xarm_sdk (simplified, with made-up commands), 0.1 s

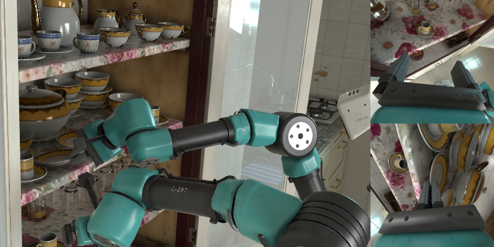R 648 137 1353, 78 13 -61, 60 10 79, 4. L 494 274 1258, 67 -50 -54, -59 -80 1, 94. Camera -114 1073 1815, 43 -85 -29, -88 -47 7
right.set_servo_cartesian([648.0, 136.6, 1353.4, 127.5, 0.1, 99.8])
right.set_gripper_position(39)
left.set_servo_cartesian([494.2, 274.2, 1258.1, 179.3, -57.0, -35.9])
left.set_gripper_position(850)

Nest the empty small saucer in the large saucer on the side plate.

right.set_servo_cartesian([646.0, 124.6, 1380.6, 127.2, 0.0, 99.7])
right.set_gripper_position(1)
